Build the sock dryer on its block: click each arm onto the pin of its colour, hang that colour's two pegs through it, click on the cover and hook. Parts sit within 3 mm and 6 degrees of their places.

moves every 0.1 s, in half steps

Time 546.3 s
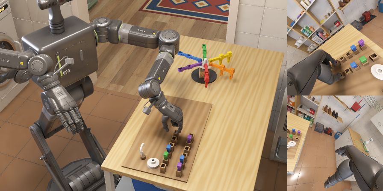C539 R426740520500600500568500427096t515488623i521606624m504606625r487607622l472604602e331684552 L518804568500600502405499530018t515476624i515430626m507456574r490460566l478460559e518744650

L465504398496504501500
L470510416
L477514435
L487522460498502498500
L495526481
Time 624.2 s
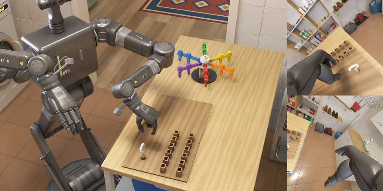C539 R426740520500600500568500427096t515488623i521606624m504606625r487607622l472604602e331683551 L491800564501600505406499535017t515476625i515431626m506456574r490460566l478461559e511751637

L467516445
L480524465
L489526484
L497520496
hold
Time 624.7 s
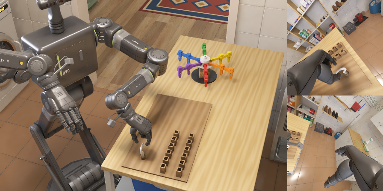C539 R426740520500600500568500427096t515488623i521606624m504606625r487607622l472604602e331683551 L487805555501600504406499533017t515476625i515431626m506456574r490460566l478461559e505754629

hold
hold
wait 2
L501498504
L501498508
hold
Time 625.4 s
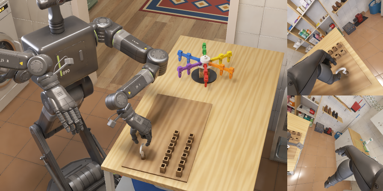C539 R426740520500600500568500427096t515488623i521606624m504606625r487607622l472604602e331683551 L487806556501600504406499533017t515476625i515431626m506456574r490460566l478461559e505755630

hold
hold
L498508502504498497500t500496500i500504500
L496518503505500495500t500494500i500506500
L496522503i500506500e490502487
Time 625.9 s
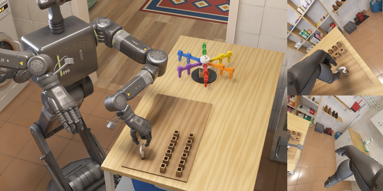C539 R426740520500600500568500427096t515488623i521606624m504606625r487607622l472604602e331683551 L486808556503600506406500533011t515471625i515435626m506456574r490460566l478461559e504755629

L498516502t500495500i500506500
Lt500495500i500506500
Lt500495500i501506500
Lt500495500i501506500
Lt500495500i501506500
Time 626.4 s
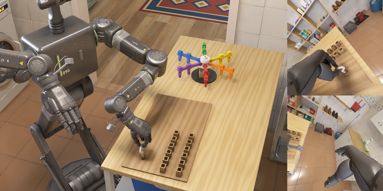C539 R426740520500600500568500427096t515488623i521606624m504606625r487607622l472604602e331683551 L486810556503600506406501533001t515465625i516443626m506456575r490460566l478461559e504755628

Lt500495500i501506500
Lt500497499i500504499
Lt501493497i501508497m500500498r500500499l501500499
L500494502t502488495i502512495m500500497r500500497l501500497
L500478502m500500497
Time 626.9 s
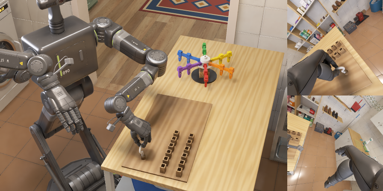C539 R426740520500600500568500427096t515488623i521606624m504606625r487607622l472604602e331683551 L486809556503600506406501533000t515463624i516446626m506456572r490460564l479461557e504755628

L501458506t501487496i502512496m500500497r500500497l501499497
L510442523500498500500m500500497r500500497l501499497
L523436543m500500497e532452531
L541442576500496500500i502513495m500500497r500499497l500500498e551444563
L555452602498496500500e562432591
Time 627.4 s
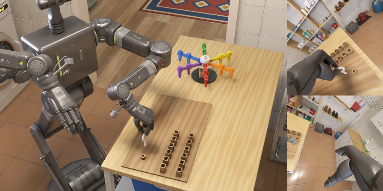C539 R426740520500600500568500427096t515488623i521606624m504606625r487607622l472604602e331683551 L490798562503600506405501532000t514463624i516445626m506456568r490460560l479460554e509747634

L565462623500494502500t502488496m500500497r500499497l500500498e563442613
L570462630500494502500e558456630
L570464632500494502500i502512495m500500497r500499498l500499498e547476640
L570462632500494500500e536482646
L570464632500492500500m500499498r500499499l500499499e525486652
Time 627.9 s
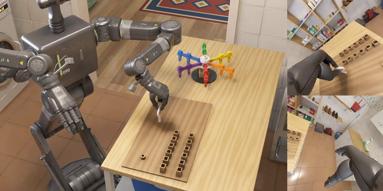C539 R426740520500600500568500427096t515488623i521606624m504606625r487607622l472604602e331683551 L508788595502600505404501527000t514463624i516446626m506456564r490458557l478459551e522738664

L570466630500492500500e509488655
L570464630498492500500e494488659
L570462632498492500500
L568464633500492500500
L568462631500492500500
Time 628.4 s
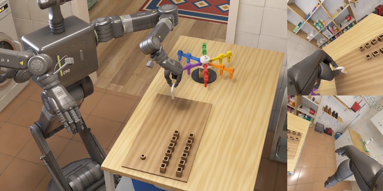C539 R426740521500600500568500427096t515488623i521606624m504606625r487607622l472604602e331684551 L525780625501600504402500521000t514463624i516446626m506455563r490458556l478459551e520736702

L570464628500492500500
L572464630500492500500
L570464628500492500500
L570462630498492500500
L570462630498492500500
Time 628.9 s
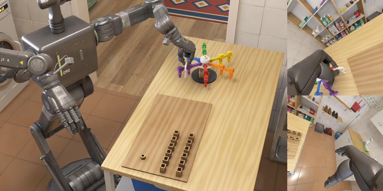C539 R426739521500600500568500427096t515488623i521606624m504606625r487607622l472604602e331684551 L540773653501600503401500515000t514463624i516446626m506455563r490458556l478459551e504739732

L570464628500492500500
L569464626500492500500
L569464624500492500500
L567466623500494498500e453516532
L564468617500494498500e469516521
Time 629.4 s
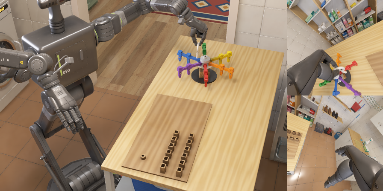C539 R426739521500600500568500427096t515488623i521606624m504606625r487607622l472604602e331684551 L556765683500600502400500509000t514463624i516446626m506455563r490458556l478459551e490742746

L558470606t503488496m500500499r500499499l500499500
L552474593500496500500
L543482576500496500500
L534494561
L521510539
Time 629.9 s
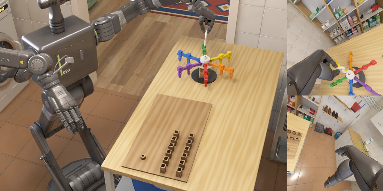C539 R426739521500600500568500427096t515488623i521606624m504606625r487607622l472604602e331684551 L568760705500600501400500506000t515463624i516446625m506455563r490457556l478458551e486743748

L511520520
L503518506
L502508500
hold
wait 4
L499496492
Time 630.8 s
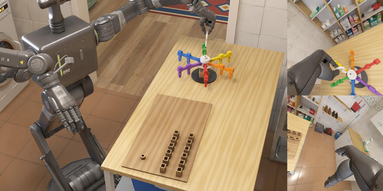C539 R426739521500600500568500427096t515488623i521606624m504606625r487607622l472604602e331684551 L570764708500600501400500506000t515463624i516446625m506455563r490457556l478458551e485744749

L498496490
hold
hold
hold
L502516502500494502500
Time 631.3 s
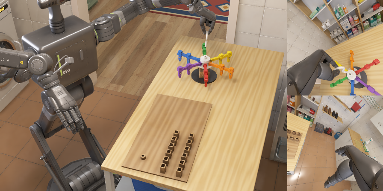C539 R426739521500600500568500427096t515488623i521606624m504606625r487607622l472604602e331684551 L570763707500600501400500506000t515463624i516446625m506455563r490457556l478458551e485744749

L503532506500488502500
L503546506
L500548500e489506506
L500544498e489508506
L499536496e494506503
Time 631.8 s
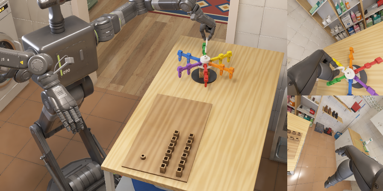C539 R426739521500600500568500427096t515488623i521606624m504606625r487607622l472604602e331684551 L570773708499600501400499501000t515463624i516446625m506455563r490457556l478458551e483744750

L499524496
L499518496
hold
L500504498
hold
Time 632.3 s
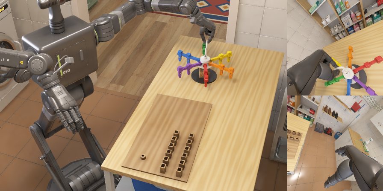C539 R426739521500600500568500427096t515488623i521606624m504606625r487607622l472604602e331684551 L570777708499600501400499501000t515463624i516446625m506455563r490457556l478458551e482744751

hold
hold
hold
L498500498498498502500
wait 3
L502498498500502500500
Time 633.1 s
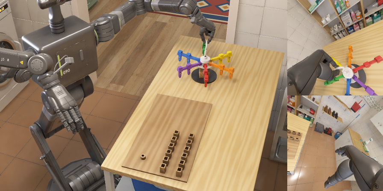C539 R426739521500600500568500427096t515488623i521606624m504606625r487607622l472604602e331684551 L570778708498600500400498500000t515463624i516446625m506455563r490457556l478458551e482744751

hold
hold
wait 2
L499500496502500498500
L499502496
L497506496
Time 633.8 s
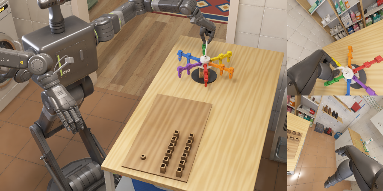C539 R426739521500600500568500427096t515488623i521606624m504606625r487607622l472604602e331684551 L570778708499600501400499501000t515463624i516446625m506455563r490457556l478458551e482744751

L498506498
L500508498
L500510498
L499512496
L499512496
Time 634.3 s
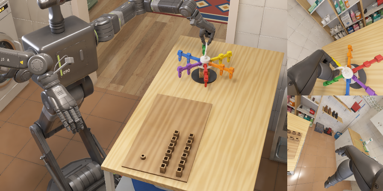C539 R426739521500600500568500427096t515488623i521606624m504606625r487607622l472604602e331684551 L570780708499600501400499501000t515463624i516446625m506455563r490457556l478458551e481744751

hold
L500502498
hold
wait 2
Lt501494498i501506498
Lt499500500i500501500
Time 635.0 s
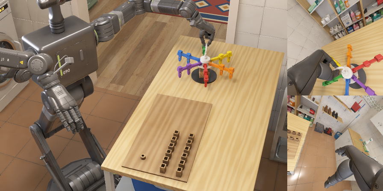C539 R426739521500600500568500427096t515488623i521606624m504606625r487607622l472604602e331684551 L570782708499600501400499501000t515463624i516445626m506455563r490457556l478458551e481744751

Lt500501500i500499500
Lt500501500i500499500
Lt501502500i500498500
Lt501502500i500497500
Lt500503500i499496500
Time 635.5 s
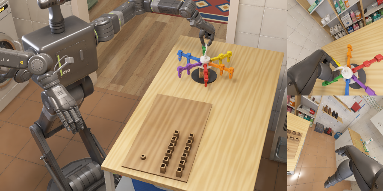C539 R426739521500600500568500427096t515488623i521606624m504606625r487607622l472604602e331684551 L570782708499600501400499501002t515466625i516443626m506455563r490457556l478458551e481744751

Lt500502500i499496500m500501503r500502502l500501502
Lt500501500r500501504
Lm500501507r500503505l501502505
L499492496m500501504r500501506l501501503
L499484496l501502504
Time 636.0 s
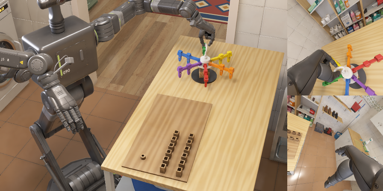C539 R426739521500600500568500427096t515488623i521606624m504606625r487607622l472604602e331684551 L570782708499600501400499501005t515468625i515439626m506456569r490460561l478460555e481744751

L499478496m500501504r500500504l501502503
L500476498m500501504
L500480498r500500502l500500502
Lm500500502
Lm500499502
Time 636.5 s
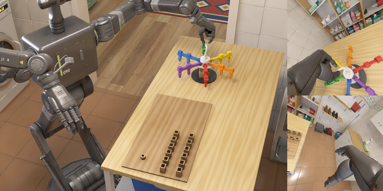C539 R426739521500600500568500427096t515488623i521606624m504606625r487607622l472604602e331684551 L570777708499600501400499501005t515468625i515439626m506457573r490460566l479462559e482744751

hold
hold
Lt500494500i501507500
hold
Lt500494500i501507500
Lt500495500i501506499
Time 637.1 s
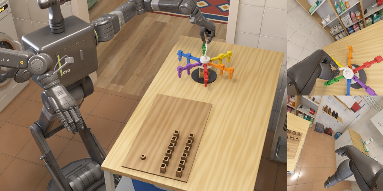C539 R426739521500600500568500427096t515488623i521606624m504606625r487607622l472604602e331684551 L570778708499600501400499501000t515463625i516444626m506456574r490460566l479461559e482744751

L500500498t500495500
L497504496500500498500t500495498i501507498
L497508496t502481492i504520491m500500498r500500498l500499499
L497512496t501488495i502514495m500500497r500500497l501499497
L499512496t500496499i501505499m500500497
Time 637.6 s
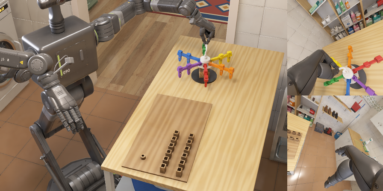C539 R426739521500600500568500427096t515488623i521606624m504606625r487607622l472604602e331684551 L570779708500600500400500501000t515459624i517450625m506456573r490460564l479461558e481744751

L500510498t500497499i501504499m500500497r500500497l501500497
L500512498t501493498i501506498m500500497r500500497
L500516500t501491497i501507497r499499498l500499499
L500520500t501490497i501508497r499499500l500500501
L500522500m500500501r500500501
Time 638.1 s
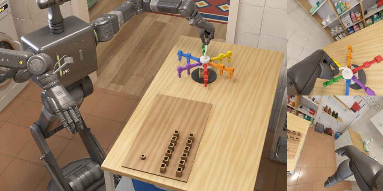C539 R425739521500600500568500427096t515488623i521606624m504606625r487607622l472604602e331684551 L570780708501600500400501501000t515461625i517451625m506456569r490459561l479460555e481744751

L500522500r500500502
Lm500500502l500500501
L500524500
hold
L500518502
L500510502e498508500
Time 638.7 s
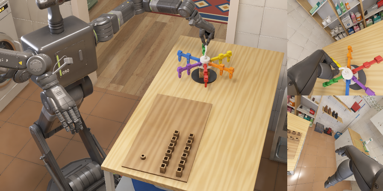C539 R425739521500600500568500427096t515488623i521606624m504606625r487607622l472604602e331684551 L570780707502600500400502501000t515461625i517451625m506456571r490459563l479460557e481744751

L500500502
L502490502
L500482500
L500478498i501507497
L497480496t501490497i501508497
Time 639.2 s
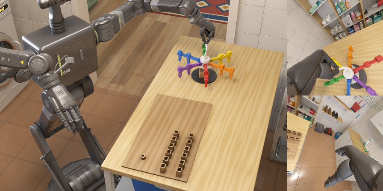C539 R426739521500600500568500427096t515488623i521606624m504606625r487607622l472604602e331684551 L570778708500600500400500501000t515460625i517450625m506456571r490459563l479460557e481745751

L499488494t501489497i502509497
Lt501488496i502511496m500500499r500500499
Lt501487495i502513495l500500499
hold
L500498498t502486494i503514494
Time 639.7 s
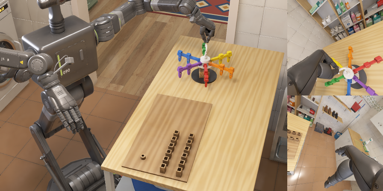C539 R426739521500600500568500427096t515488623i521606624m504606625r487607622l472604602e331684551 L570777708500600500400500501000t514459624i517450625m506456570r490459562l478460556e482745751

L500494498t503485495i503515494
L500480498t502494497i501506497r500500501l501500501
L498462498t500508499i495492500m500500503r500500502l501500502
L489444508t499518500i493480500m500500504l500500502
L477438520t500518501i496480501r500500502l500500502
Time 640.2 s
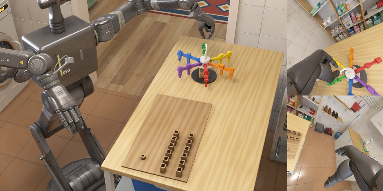C539 R426739521500600500568500427096t515488623i521606624m504606625r487607622l472604602e331684551 L569769709500600500400500501007t515469624i517438625m506457573r490459564l478460558e482744751

L460454541t500512501i498486500r500500502e470512515
L448478553i499495500e447520525
L446500555l500500501e439522526
L451506549
L463510534
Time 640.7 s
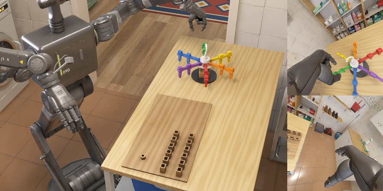C539 R426739521500600500568500427096t515488623i521606624m504606625r487607622l472604602e331683551 L558766721500600500400500501019t515477624i515429626m506456574r490459566l478461559e471748756

L473508523t500499500
L487504510
L494500503500500500500
hold
hold
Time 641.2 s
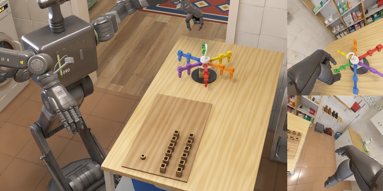C539 R426739521500600500568500427096t515488623i521606624m504606625r487607622l472604602e331683551 L556767724500600500400500501018t515476624i515429626m506456574r490459566l478461560e467749757

hold
hold
hold
hold
hold
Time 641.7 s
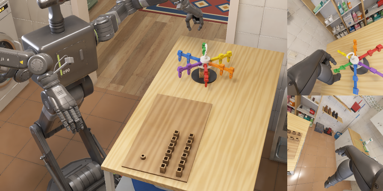C539 R426739521500600500568500427096t515488623i521606624m504606625r487607622l472604602e331683551 L556767724500600500400500501018t515476624i515429626m506456574r490459566l478461560e467749757

done
